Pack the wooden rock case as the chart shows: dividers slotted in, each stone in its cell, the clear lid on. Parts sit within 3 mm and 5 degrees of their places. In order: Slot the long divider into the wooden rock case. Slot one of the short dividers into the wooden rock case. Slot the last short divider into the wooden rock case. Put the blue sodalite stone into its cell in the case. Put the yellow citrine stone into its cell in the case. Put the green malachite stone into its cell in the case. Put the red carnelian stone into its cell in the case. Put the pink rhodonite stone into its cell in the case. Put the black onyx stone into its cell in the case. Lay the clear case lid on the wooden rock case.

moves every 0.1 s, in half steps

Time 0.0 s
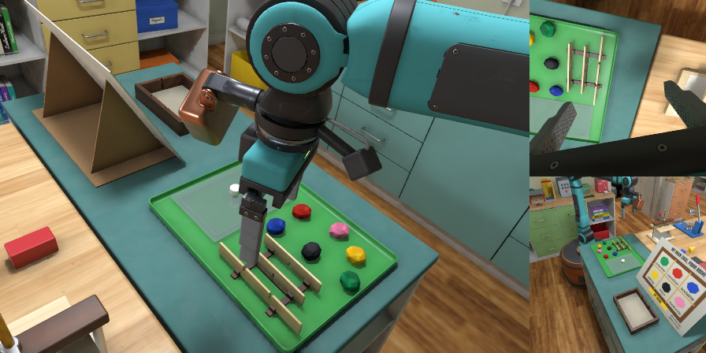C539 R512590344500600500457500410110

R502498499
B499498502
B497492506
B494483512
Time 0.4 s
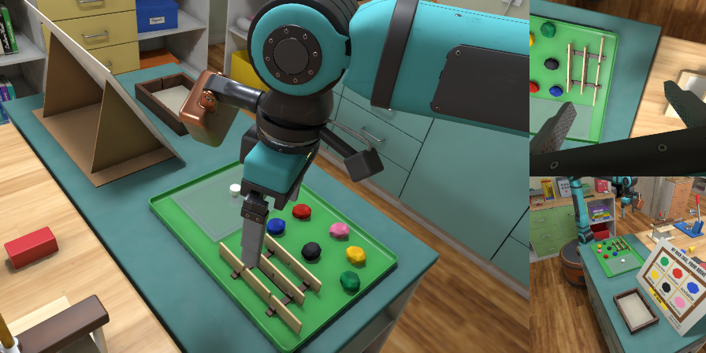C539 R513591344500600500458500409110

B491474519
B489466526
B487459532
B484452537
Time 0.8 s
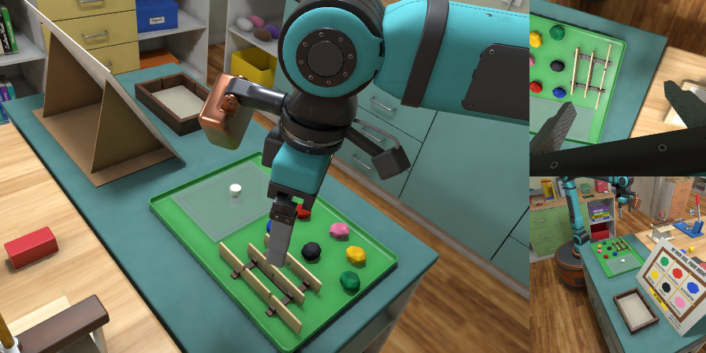C539 R519590344500600500465500406110

B482445541
B481440545
R501498502 B480436549
B479432551
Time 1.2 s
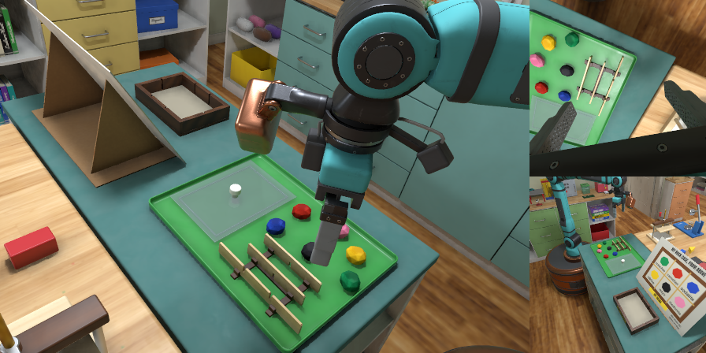C539 R530591346500600500478500402110

B478430553
B478429554
B478429554
B479430552
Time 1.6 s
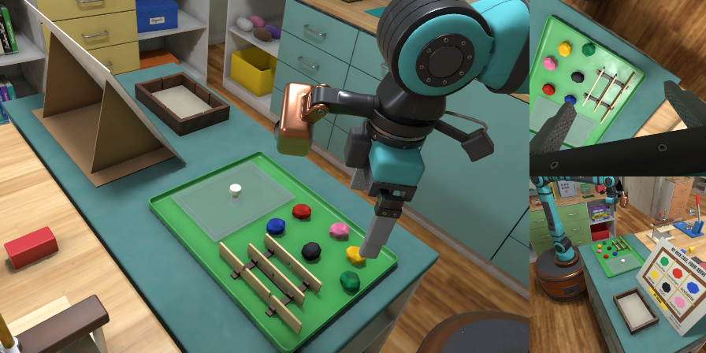C539 R543590351500600500493500400110

B479433550
B480436548
B481441545
B483446541
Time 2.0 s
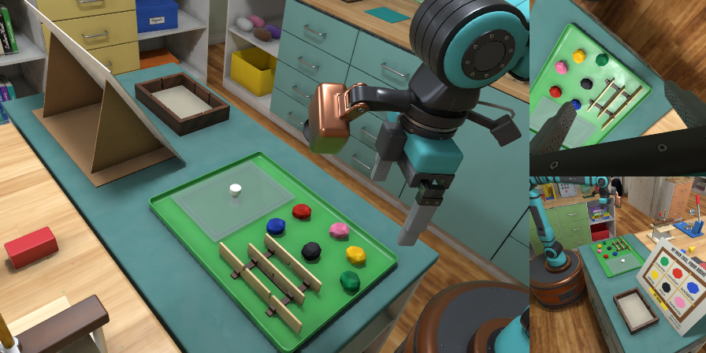C539 R553590356500600500506500400110

B485453536
B487460531
B489468525
B491475519
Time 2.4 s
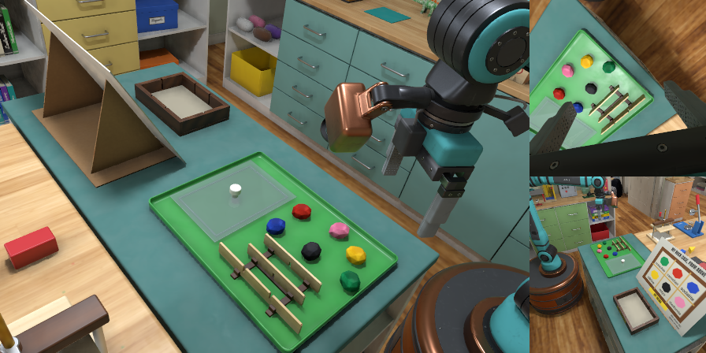C539 R559590360500600500515500401110

B494484512
hold
hold
hold
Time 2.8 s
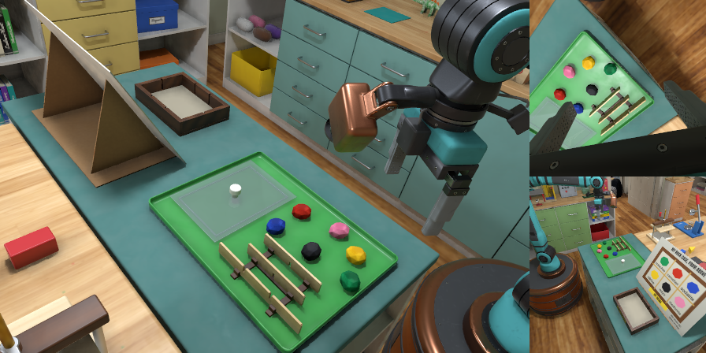C539 R560591361500600500516500401110

hold
hold
R489508501498504506460
R475518501497510516460
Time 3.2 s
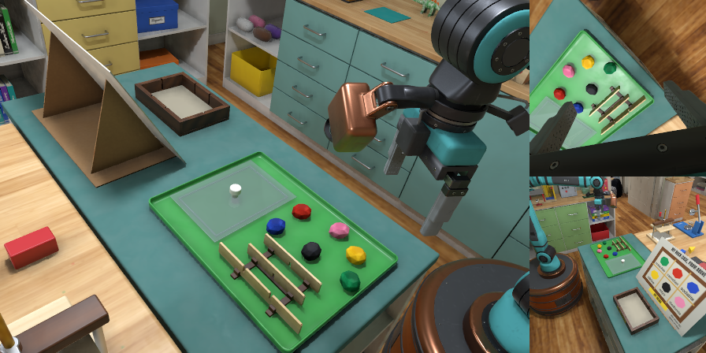C539 R559591361499600500515500401098

R456534502496520528460
R443542502497528541460
R434550504498534549460
R432550503500538556475
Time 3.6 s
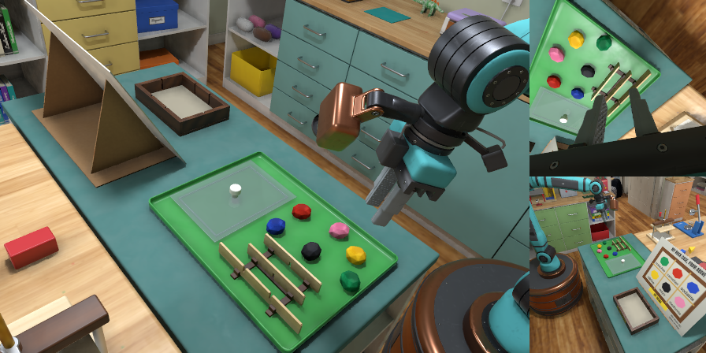C539 R549599361475597501498501400023

R432550503504540557500
R432550503507542556500
R432550503510542553500
R432550503511544549500
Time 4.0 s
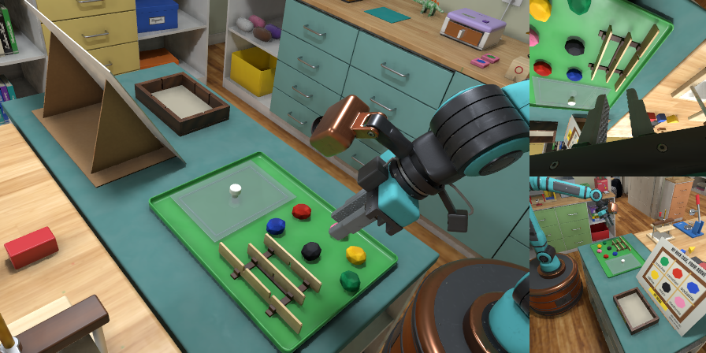C539 R537609362448584516472501404024

R431550501512546543500
R427554502514548537500
R416566501516552532500
R412576502517556528500
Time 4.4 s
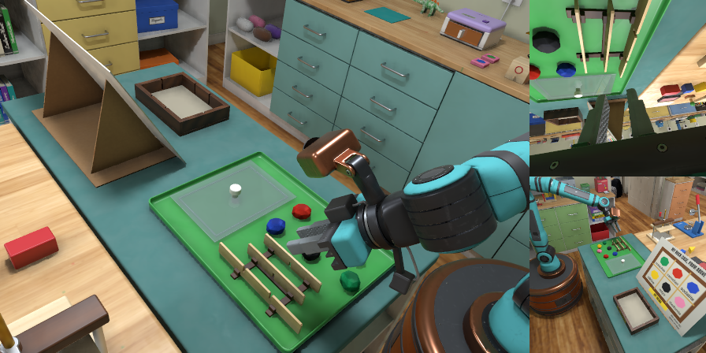C539 R523619363440569540445500416024

R416582503515552521500
R429580502512544516500
R453566503508530509500
R476552503505518506500
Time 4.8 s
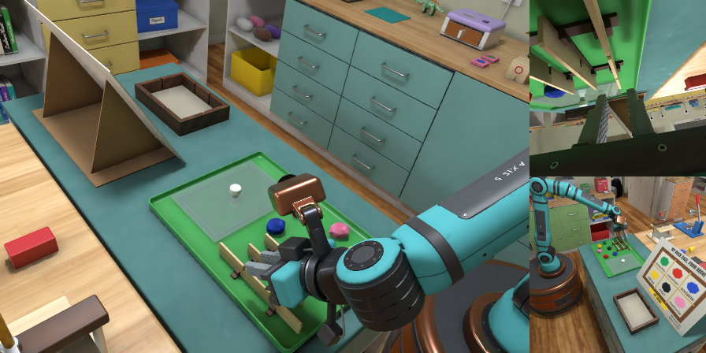C539 R512633363447561558426500433024

R493528502503510503500
R499512502502504501500
hold
R502498501
hold
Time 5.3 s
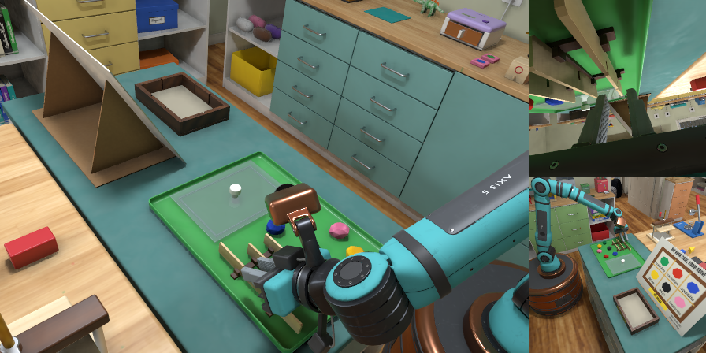C539 R511636363448560561424500435024

hold
hold
R501496502
R503496503
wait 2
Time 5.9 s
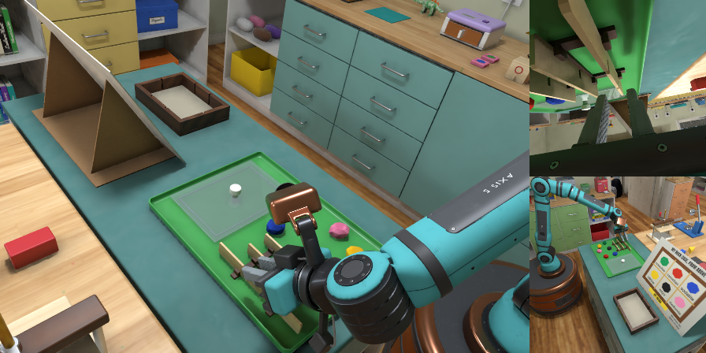C539 R511636363448560561424500435024

hold
R500510500
R500522500
R500532500
R502530501
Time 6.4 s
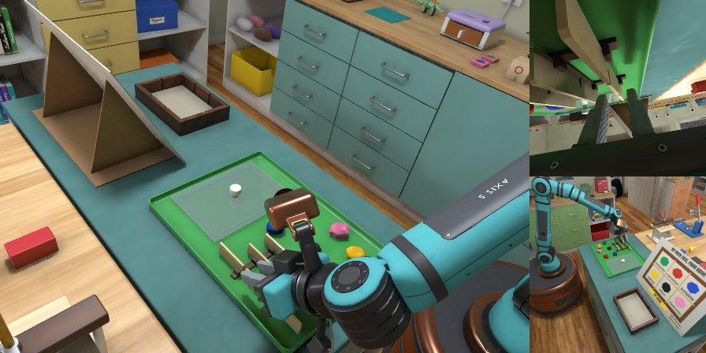C539 R511638363448560561424500435024

R501524502
R501516502
R501508502
R502502501500500500477
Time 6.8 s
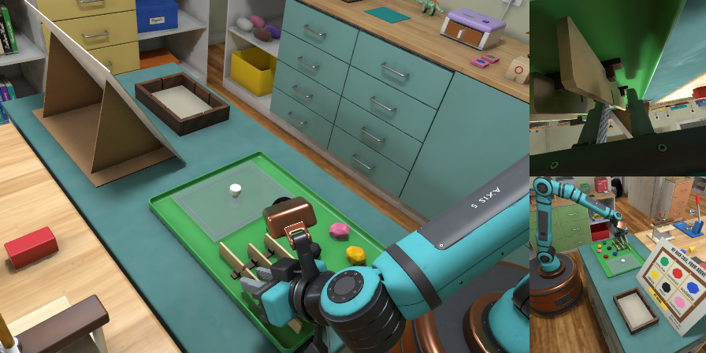C539 R511643363448560561424500435024

hold
hold
hold
R502496501
R502480501
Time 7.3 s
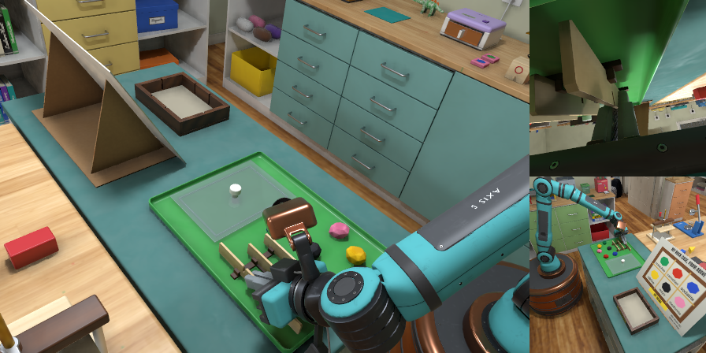C539 R511643363448560561424500435004

R501460504
R496428515
R490408535
R476410568502500499500
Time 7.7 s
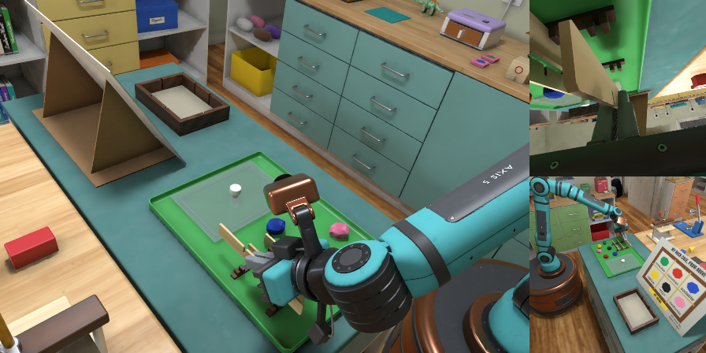C539 R510631367448560560424500435004

R465430600
R456458625505500497500
R452478636503500497500
R451490640505500497500
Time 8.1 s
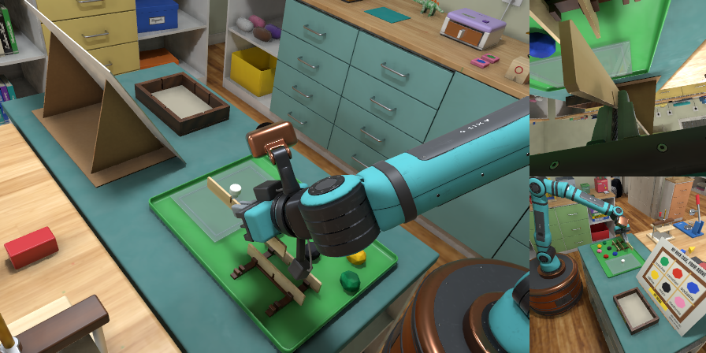C539 R502624388450561561424503435004

R451496640505500497500
R451498640505500497500
R453498640505500497500
R451498640505500497500
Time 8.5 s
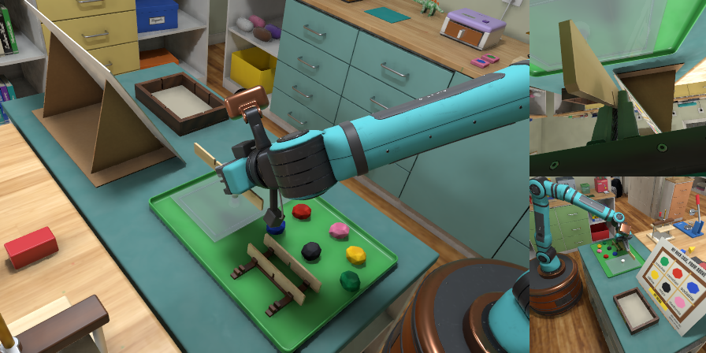C539 R495624410451560563425506435004

R451498640506500495500
R451498640506500495500
R451498640506500495500
R452498638505500497500
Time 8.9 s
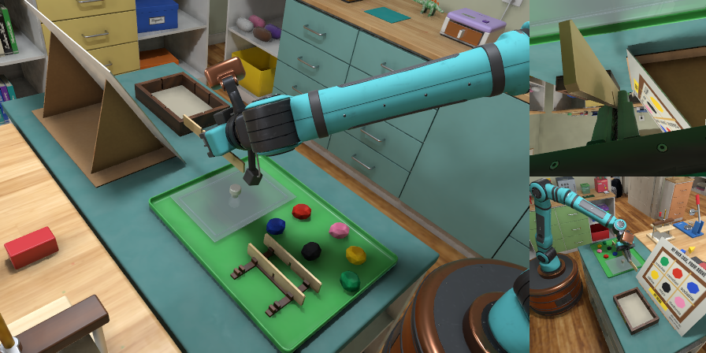C539 R486624437453560564425511435004

R452498638505500497500
R450498637506500495500
R450498637506500495500
R450498637506500495500
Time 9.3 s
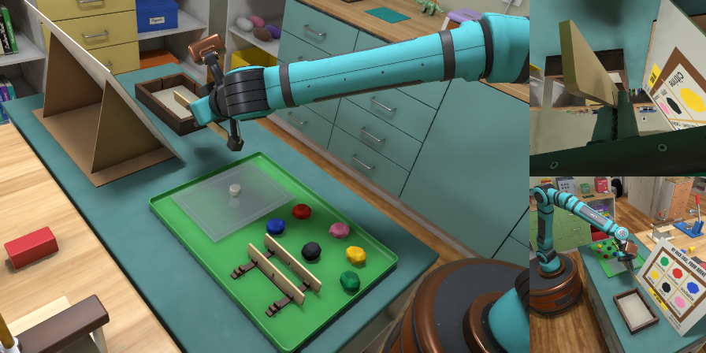C539 R477624462455560566425515435004

R452498638505500497500
R452498638507500498500
R452500638
R451508634505500497500
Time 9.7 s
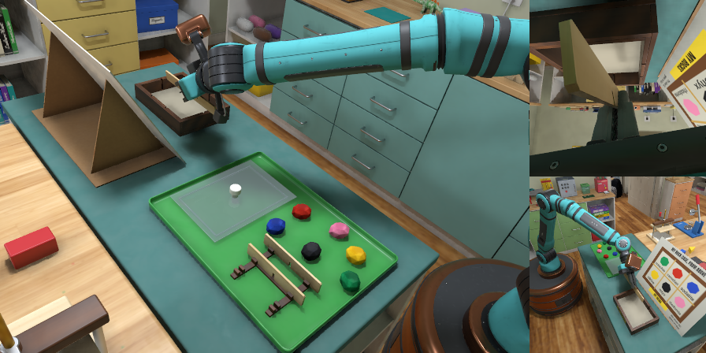C539 R470624483456560567426518435004

R455518626
R463532600504500499500
R476542570
R487540536
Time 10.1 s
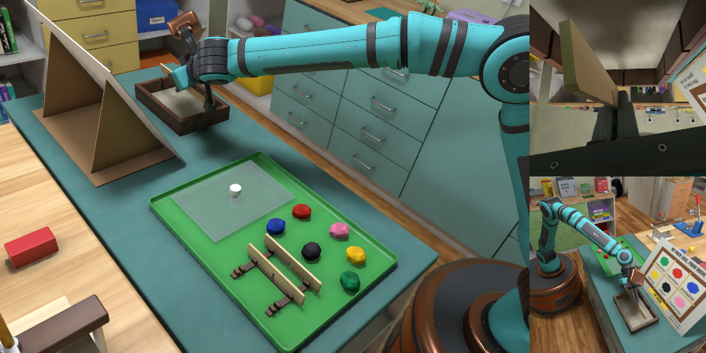C539 R463630504457559568426520436004

R496532513
R499518502501500498500
hold
hold
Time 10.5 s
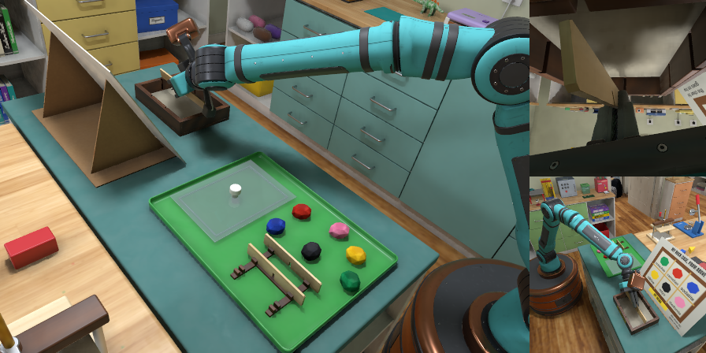C539 R462634505457559569426521436004

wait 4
R501496496
hold
R501494496
hold
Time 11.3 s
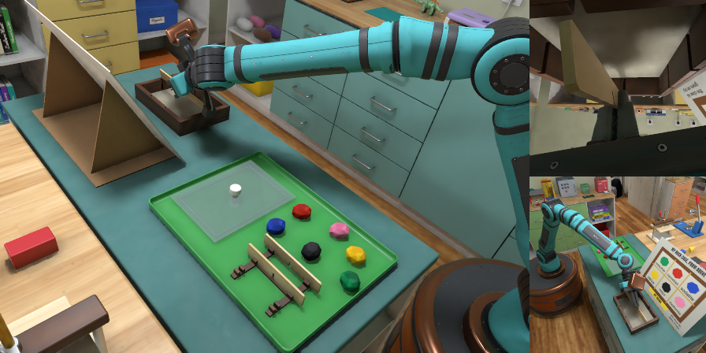C539 R462634505457559568426521436004

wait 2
R502498499
R503500497
R502502494
R500502494
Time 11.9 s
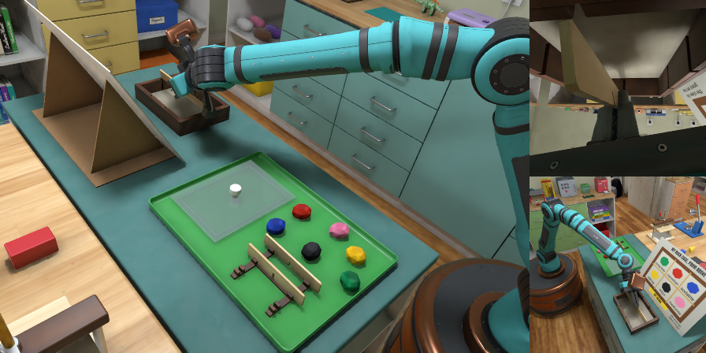C539 R462634504457559568426521436004

R498502493
R497500495
R497500495499502502500
R496498499493500508500
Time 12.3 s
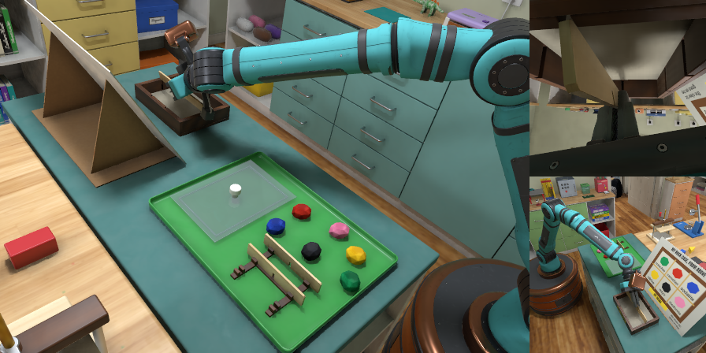C539 R461635504458559569426521436004

R498500501487500515500
R501500502484500520500
R504498501481500522500
R507500498484500518500
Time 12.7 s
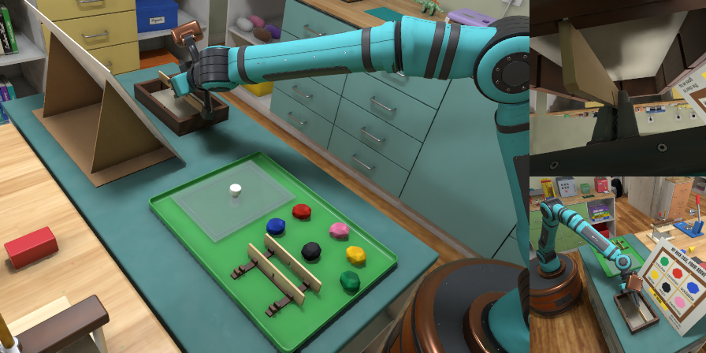C539 R461635504451560564424508435004

R509502496488500513500
R509504496
R505504497
R502506499
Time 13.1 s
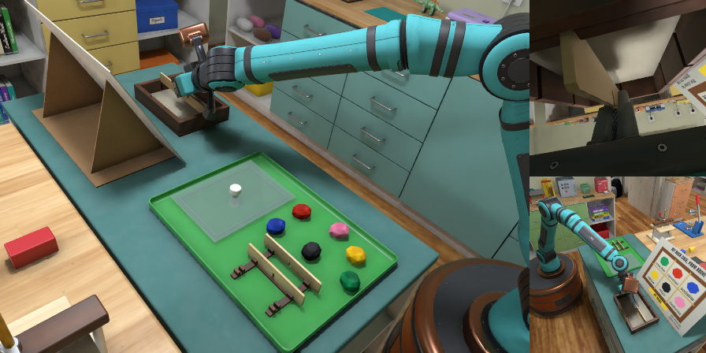C539 R462636504448560560424500435004

R500508500
R500508500
R502508501
R502508499
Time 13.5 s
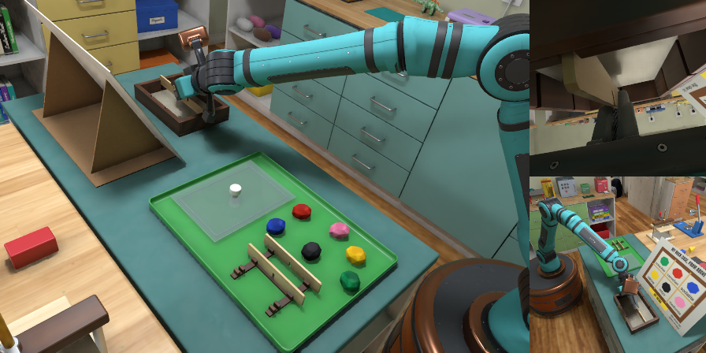C539 R462639504448560561424500435004

R502510499
R502510499
R502510499
R502508499
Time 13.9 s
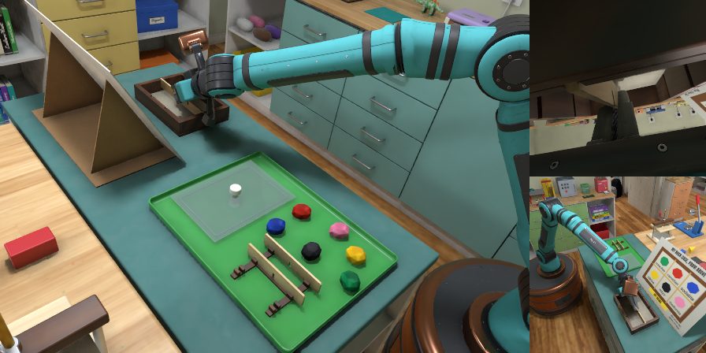C539 R462641504448560561424500435004

R502508499
R502508499
R502506499
R502502499
